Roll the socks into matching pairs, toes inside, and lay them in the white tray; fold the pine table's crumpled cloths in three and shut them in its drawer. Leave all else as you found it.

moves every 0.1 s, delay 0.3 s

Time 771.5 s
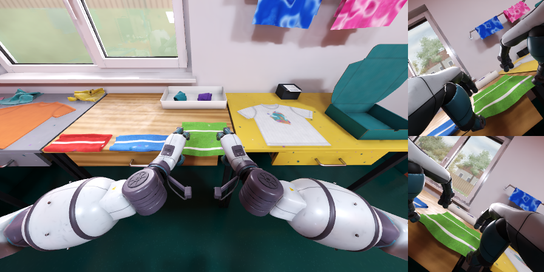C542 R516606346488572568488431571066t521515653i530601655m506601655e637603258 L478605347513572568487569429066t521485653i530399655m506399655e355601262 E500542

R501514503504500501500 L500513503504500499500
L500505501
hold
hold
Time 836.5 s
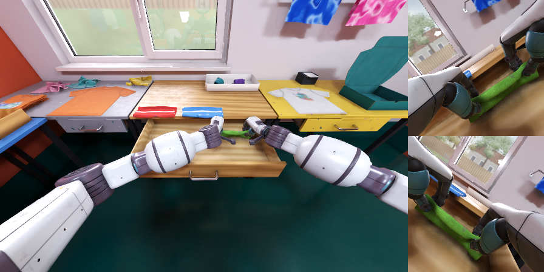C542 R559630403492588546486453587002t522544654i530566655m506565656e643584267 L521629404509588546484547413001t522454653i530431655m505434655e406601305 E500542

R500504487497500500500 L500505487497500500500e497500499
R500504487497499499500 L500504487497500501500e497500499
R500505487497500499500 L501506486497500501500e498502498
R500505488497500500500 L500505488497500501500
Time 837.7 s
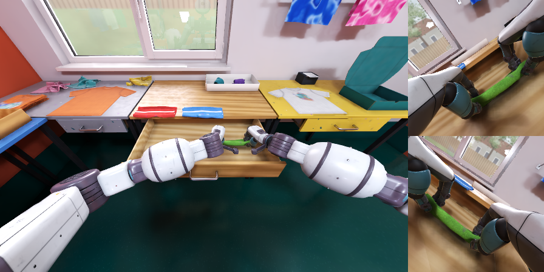C542 R559636388494593537485463592002t522544654i530566655m506565656e648582261 L520635389507593537483537409001t522454653i530431655m505434655e403604302 E500542

R499499499t500510497i500494498m500497498 L500499500t501491497i500505498m501503498
R499498497t499499499i500506500m500509499 L501498499t500503499i500494500m500491500
R499497495t499486499i500523501m500517499 L501497498t500516500i500482500m500481500
R499497494499500499500t499481499i500520500m500520499e503494500 L501498497t499521500i500479500m500477500
R498497493498500499500t499483500i500518499m500516500 L501498495498500500500i500484500
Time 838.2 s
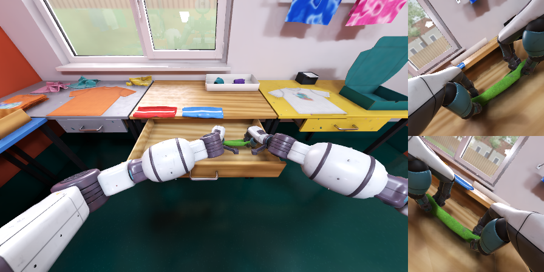C542 R559635387494593537485463592002t522544654i530567655m506566656e648582261 L520635388507593536483537409002t522454653i530431655m506433655e403604302 E500542

R498497493497500499500t500491500m500511500 L501498493497500500500
R499498491496500500500i500504499 L501497491497500500500
R499498489496500500500i500501500 L501498489496500501500e499496502
R499497488496500499500 L501497488496500501500e499495503
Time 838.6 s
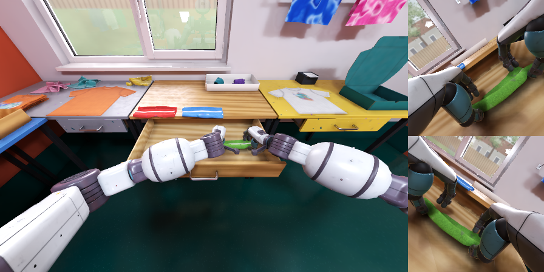C542 R558634385494593535485464592042t521526653i530589655m506587655e649579260 L521634386507594534483535408043t521474653i530410655m506410655e403604302 E500542

R500497489495500499500 L501496489495500501500
R500496493495500499500 L500496492494500501500
R499494497494500499500 L500494497494500501500
R499492499493500499500 L500492500494500501500
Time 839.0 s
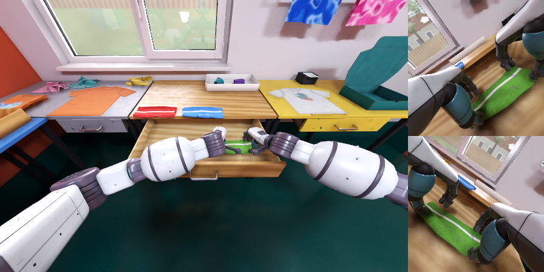C542 R558634380495595531485469594047t521524653i530591655m506591655e650578260 L521633382506595530482531407046t521475653i530409655m506409655e403603303 E500542

R499488501493500499500 L501489501493500501500
R499485501493500499500 L501485501493500501500
R500485501493500499500 L501484501493500501500
R500490500495500499500 L500490500495500501500
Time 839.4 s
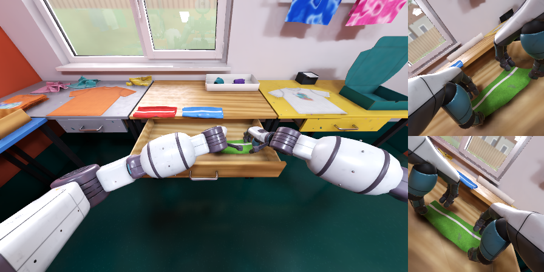C542 R558631378497598521485478596047t521524653i530591655m506592655e650574263 L521630380504598521482522404046t521475653i530409655m506409655e404600306 E500542

R500496500
L500500500
hold
hold
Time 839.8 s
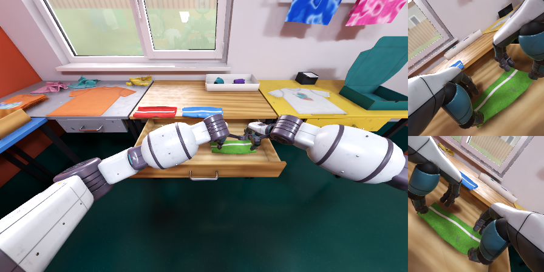C542 R558626378498599513484486598047t521524653i530591655m506592655e649572266 L521625380503599513481514403046t521475653i530409655m506409655e406597308 E500542

hold
R500500502t500504500i500496500m500496500 L499501500t501496500i500503500m500504500
R500501503t500505500i500495500m500495500 L499501501t501494500i500505500m500506500
R500502505499500500500t500505500i500495500m500495500 L498502501499500500500m500506500
R500502506t500504500i500495500m500495500e498497505 L498502502t500496500i500505500m500506500
R501503507t500504500i500495500m500495500 L497503502t500497500i500505500m500506500
